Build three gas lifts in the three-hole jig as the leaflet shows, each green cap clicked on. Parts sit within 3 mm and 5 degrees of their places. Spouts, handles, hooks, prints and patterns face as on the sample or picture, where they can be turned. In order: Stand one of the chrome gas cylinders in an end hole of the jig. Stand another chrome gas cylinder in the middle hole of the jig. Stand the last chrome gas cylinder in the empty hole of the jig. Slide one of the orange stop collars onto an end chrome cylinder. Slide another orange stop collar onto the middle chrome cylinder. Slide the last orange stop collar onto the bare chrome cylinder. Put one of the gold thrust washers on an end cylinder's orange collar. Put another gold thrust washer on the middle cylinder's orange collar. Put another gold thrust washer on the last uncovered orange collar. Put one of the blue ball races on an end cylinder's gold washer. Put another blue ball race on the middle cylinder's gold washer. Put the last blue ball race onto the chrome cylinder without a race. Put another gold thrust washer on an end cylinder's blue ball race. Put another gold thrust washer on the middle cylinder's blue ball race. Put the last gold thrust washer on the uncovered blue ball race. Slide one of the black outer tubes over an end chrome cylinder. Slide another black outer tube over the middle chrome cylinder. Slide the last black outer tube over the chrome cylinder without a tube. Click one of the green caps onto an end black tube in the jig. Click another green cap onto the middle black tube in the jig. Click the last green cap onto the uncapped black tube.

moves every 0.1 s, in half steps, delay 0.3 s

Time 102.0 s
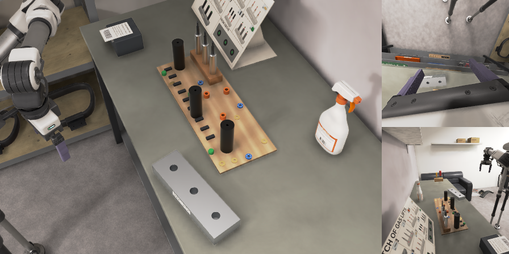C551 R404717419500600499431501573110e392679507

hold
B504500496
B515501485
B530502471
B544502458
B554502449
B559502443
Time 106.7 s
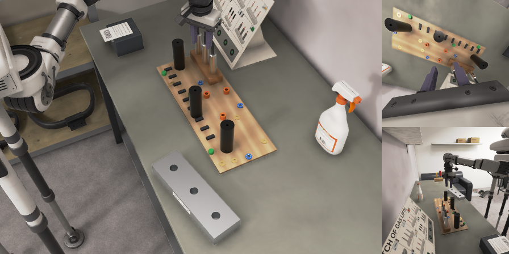C551 R500733529499600499413500550040e412691544

R520540555
R512536526
R504522507
R500506502
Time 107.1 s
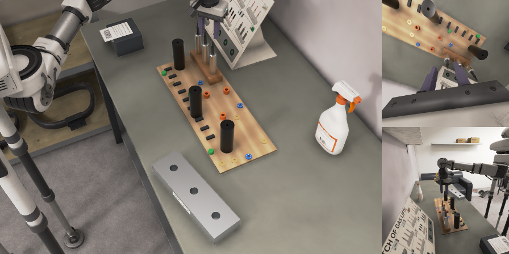C551 R505740545500600499411500545040e415694543

hold
hold
hold
hold
hold
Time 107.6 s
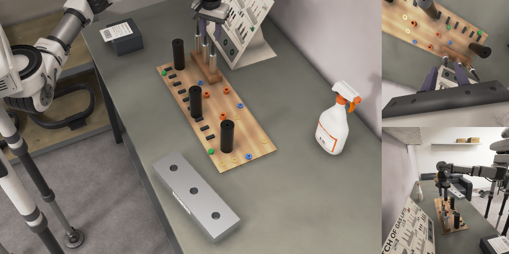C551 R506744547500600500411500545040e416697544

R506510507
R509524514
R509544514
R506558509
R503564503
R500564500
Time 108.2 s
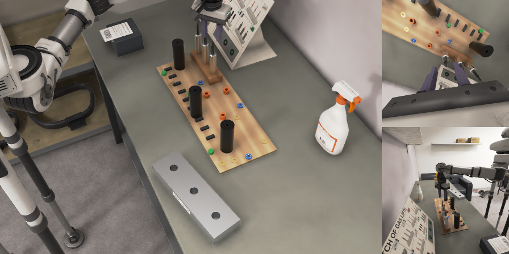C551 R507749549500600500411500545040e417700543

R500566500
R500564500
R500550498
R500534500
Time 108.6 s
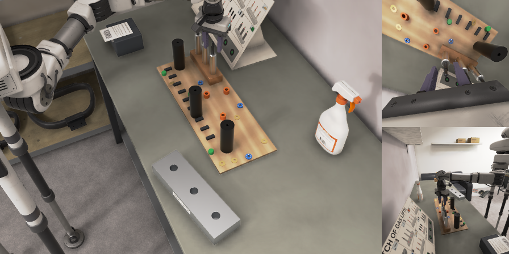C551 R508763550500600500411500545040e417706544

R500516500
hold
hold
hold
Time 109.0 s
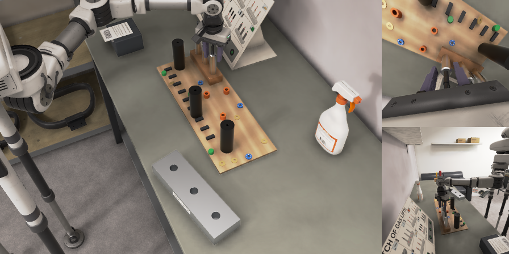C551 R508771550500600500411500545040e417710545

R500500500500500500460
hold
hold
hold
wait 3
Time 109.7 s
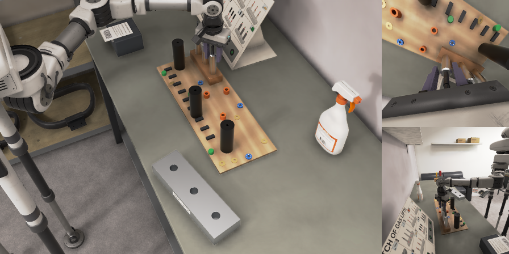C551 R508771550500600500411500545027e417710545

hold
R500490500
R500472500
R500452500
R500434500
R499422488
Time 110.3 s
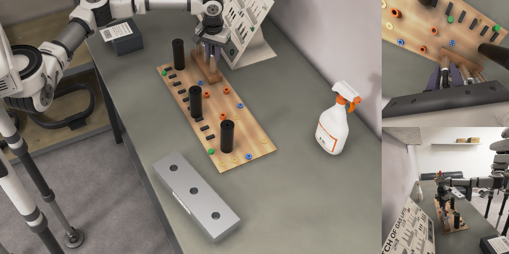C551 R508769550500600500411500545024e417709545

R499412466
R499414439
R498428416
R499448402
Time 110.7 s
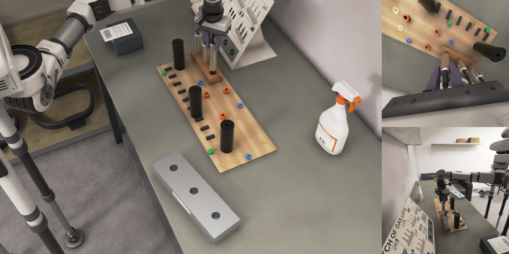C551 R508753546500600500411500545024e417701544

R497460394
R497468390
R497474390
R499480390
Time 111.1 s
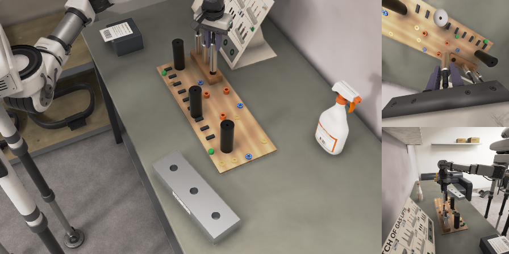C551 R507741526500600500411500545024e418694542

R499484390
R498486388
R498488386
R498492386
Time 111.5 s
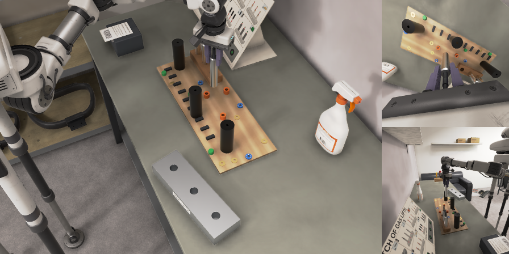C551 R507736503500600500411500545024e424690538

R498492388500500500500
R498492388
R498492388
R496496388
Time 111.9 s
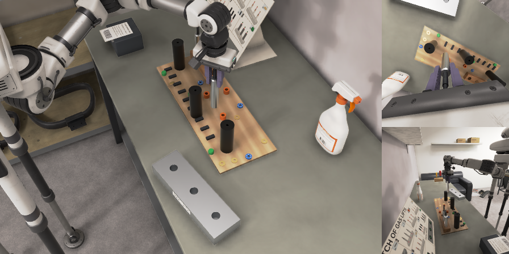C551 R506735478500600500411500545024e433687531

R496498388
R498500388
R498502388
R498508388
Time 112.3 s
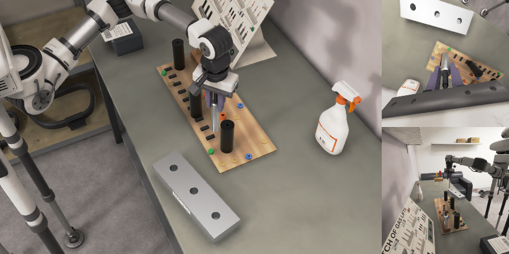C551 R506734457500600500411500545024e442685523

R498514388
R499524392
R498536396
R498552408
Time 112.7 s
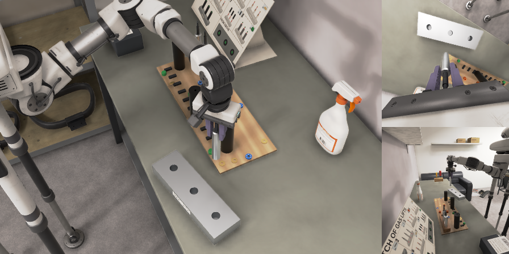C551 R506736430500600500411500545024e455684505

R498568427
R498572451
R499560476
R501536494
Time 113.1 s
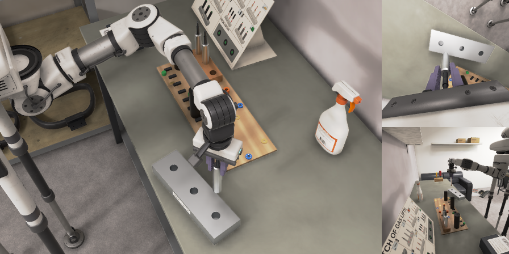C551 R505745412500600500411500545024e462687493

R500514500
hold
hold
hold
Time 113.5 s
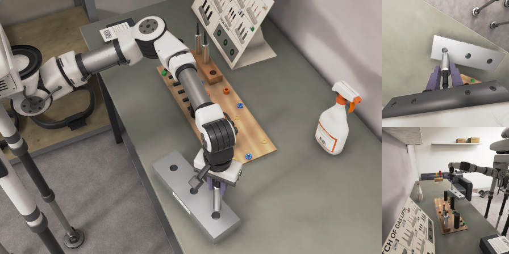C551 R505756407500600500411500545024e465694488

hold
R496510491
R492524481
R493536485
R497542495
R498546500
R498544500
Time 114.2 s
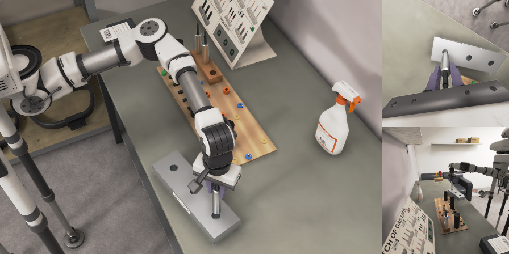C551 R505759405500600500411500545024e466695487

R500532500
R500518500
R500506500
hold
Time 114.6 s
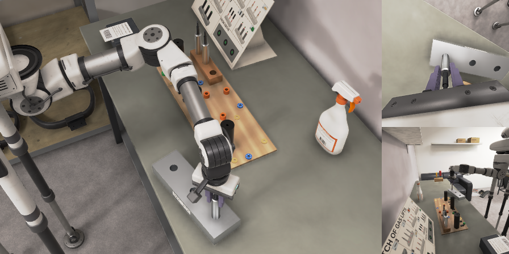C551 R504768404500600500411500545024e467700487

R500500500
hold
R500502500500500500517
hold
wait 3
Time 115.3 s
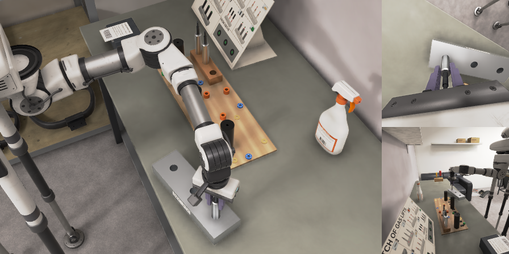C551 R504771404500600500411500545024e467701487

hold
R500496500
R500480500
R500460500
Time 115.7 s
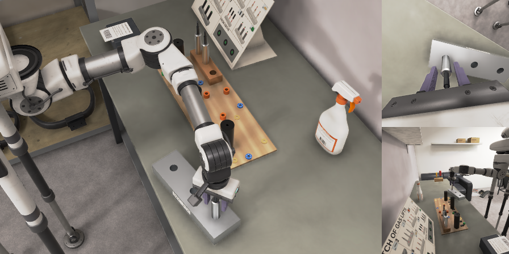C551 R504771404500600500411500545041e467701486

R500432500
R500408502
R499400516
R499408535500498500500
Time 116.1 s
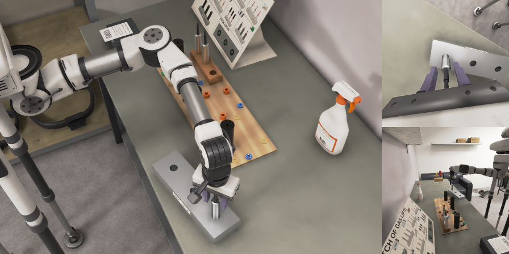C551 R504765404500600500411500545041e467697487

R500426564500496500500
R499446588500494500500
R498464605500490502500
R497476609500486502500
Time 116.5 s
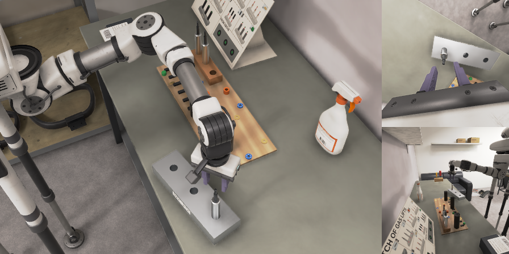C551 R504747408500600500410500545041e464689490

R499484609502484500500
R500488611502484500500
R498492611500484502500
R498496611500484502500
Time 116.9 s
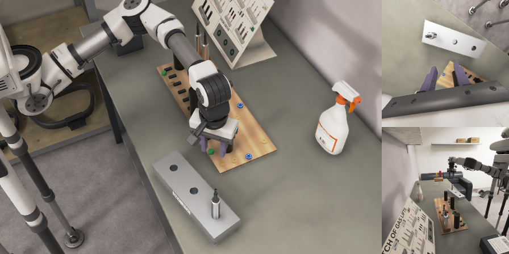C551 R504738432500600500407500537041e452684510

R498500611500484500500
R498500611500484500500
R498502611500484500500
R500502611502484500500
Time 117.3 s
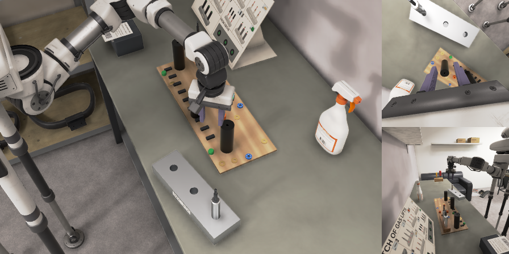C551 R503736452500600500404500527041e444684521

R500502611502484500500
R498502613500484502500
R498502613500484502500
R498502611500484500500
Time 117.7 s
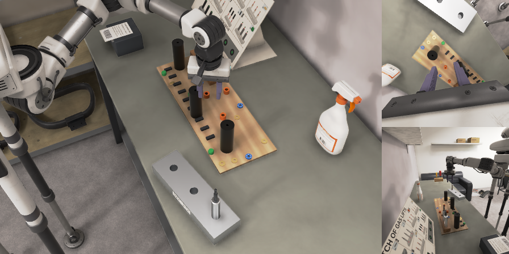C551 R503737479500600500401500514041e428686534

R500504611500484500500
R500504611502484500500
R500504611502484500500
R498504611500484500500
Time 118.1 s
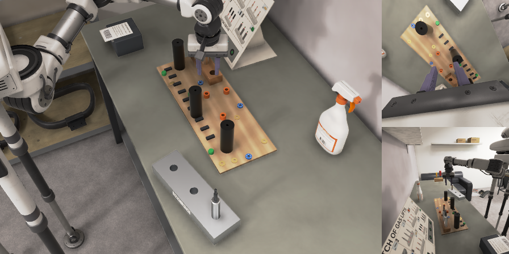C551 R502737503500600499400500502041e418688540

R498506611500484500500
R498510611502484500500
R500512611502484500500
R499514609500486500500
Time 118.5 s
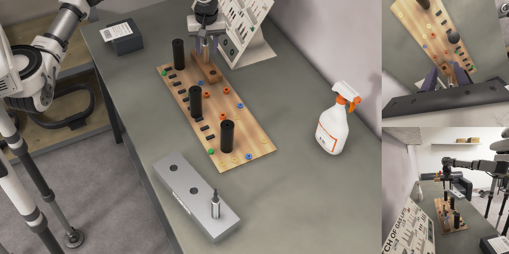C551 R502738527500600499401500490041e412690543

R499520607500490500500
R499526597502494500500
R500532566
R501532534
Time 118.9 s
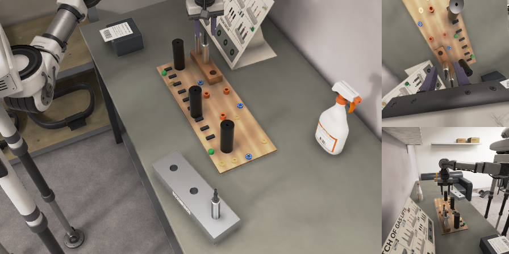C551 R501741551500600499402499479041e412693544

R503520512
R500508502
hold
hold
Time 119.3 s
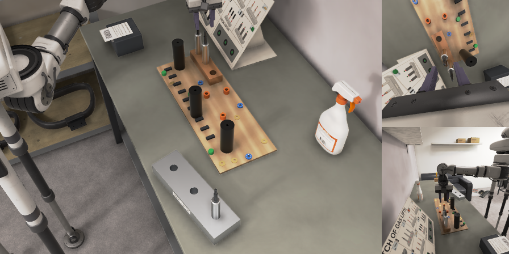C551 R501747564500600500403500477041e413697545

hold
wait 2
R504516499
R504534501
R502558502
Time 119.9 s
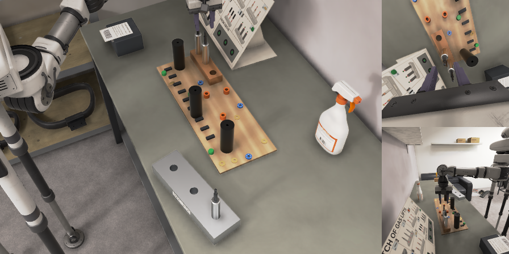C551 R501748564500600500403500477041e412697545

R500572500
R500578498
R500572500
R500554500
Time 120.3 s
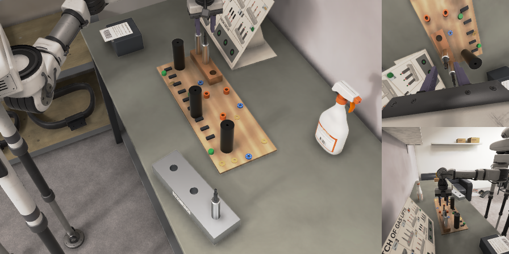C551 R501757564500600500403500477041e413702546

R500534500
R500514500
hold
hold
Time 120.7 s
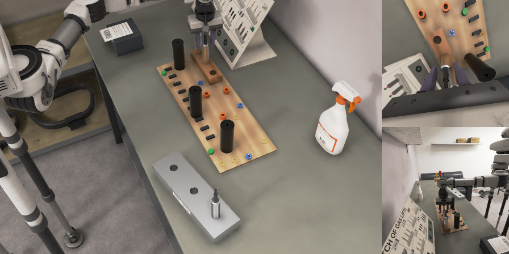C551 R501770564500600500403500477041e413708546

R500500500500500500460
hold
hold
hold
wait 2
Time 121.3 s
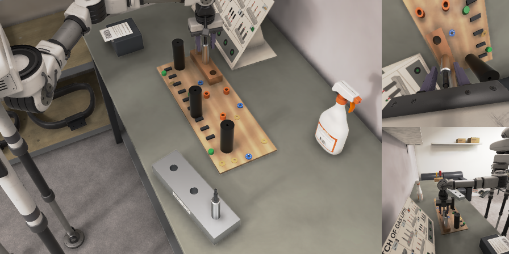C551 R501771564500600500403500477041e413708546

R500496500
R500482500
R500462500
R500444498
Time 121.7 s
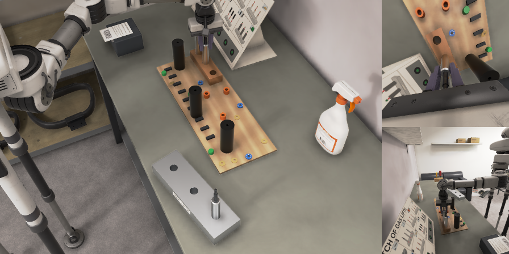C551 R501771564500600500403500477024e413708546

R493434495
R470440474
R446452450
R432466431
